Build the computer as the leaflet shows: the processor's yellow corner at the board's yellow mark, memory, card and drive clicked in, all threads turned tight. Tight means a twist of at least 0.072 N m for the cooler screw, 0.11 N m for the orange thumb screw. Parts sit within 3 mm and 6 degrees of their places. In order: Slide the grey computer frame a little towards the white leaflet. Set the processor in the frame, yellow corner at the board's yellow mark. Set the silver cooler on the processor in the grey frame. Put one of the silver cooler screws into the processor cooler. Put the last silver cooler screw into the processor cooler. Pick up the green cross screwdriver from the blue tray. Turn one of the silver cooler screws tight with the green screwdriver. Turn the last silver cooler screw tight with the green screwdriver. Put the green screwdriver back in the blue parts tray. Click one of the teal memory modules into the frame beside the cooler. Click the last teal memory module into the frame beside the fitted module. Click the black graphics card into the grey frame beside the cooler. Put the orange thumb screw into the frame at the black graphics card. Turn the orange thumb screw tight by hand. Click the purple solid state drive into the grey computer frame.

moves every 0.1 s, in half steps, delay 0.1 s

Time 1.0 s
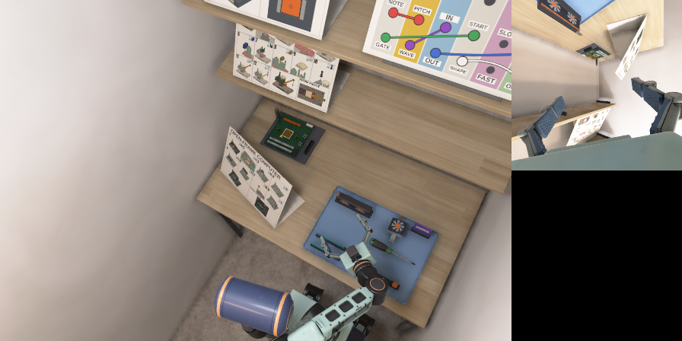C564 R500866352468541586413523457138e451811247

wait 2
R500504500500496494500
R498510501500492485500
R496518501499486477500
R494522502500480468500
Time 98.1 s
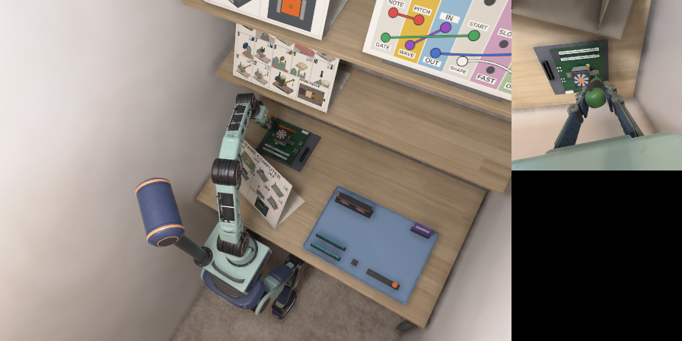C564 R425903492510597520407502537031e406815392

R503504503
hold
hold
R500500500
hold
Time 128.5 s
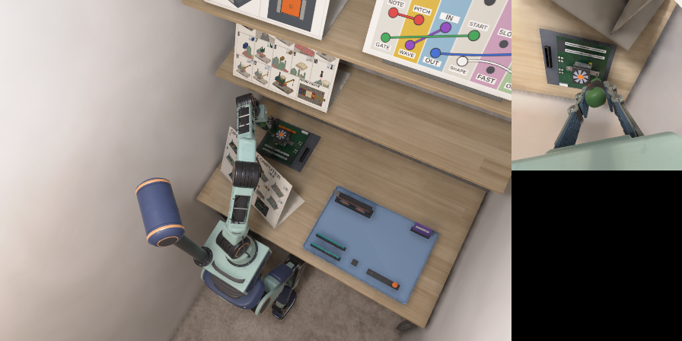C564 R424904491509598520401507509031e422818390

hold
hold
R500504500
R500508500
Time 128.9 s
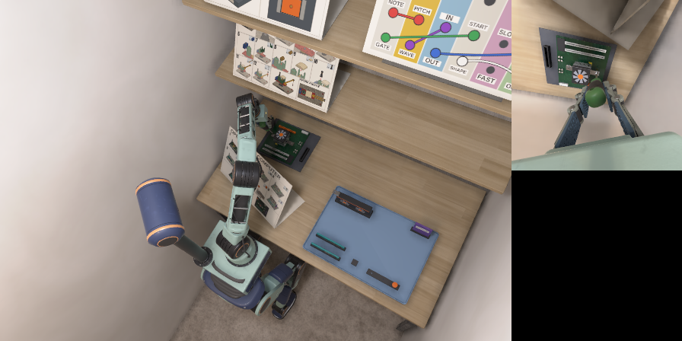C564 R424904491509597521401508509031e422818390

R499508502
R501506503
hold
hold
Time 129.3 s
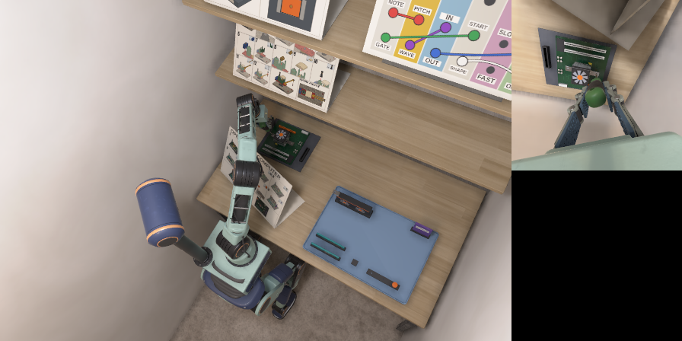C564 R424905491509598520401507509031e423819391

R502506501
R501508503
R501510503
hold
hold
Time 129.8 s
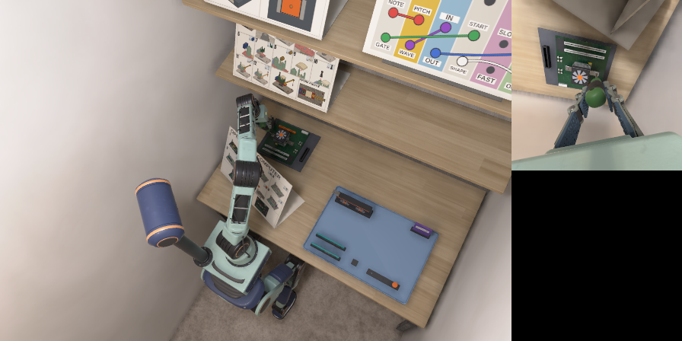C564 R424905491509597520401508509031e423819391

R504508501505544510500
R504508501510590519500
R501508503511608521500
R499508502511610521500
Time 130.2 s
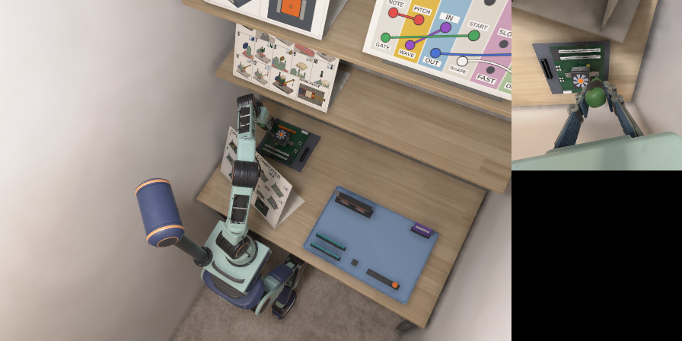C564 R424905491508597521408500540031e421818391

R501508503510608523500
R501508503510608523500
R501508503510608523500
R499508502511608521500
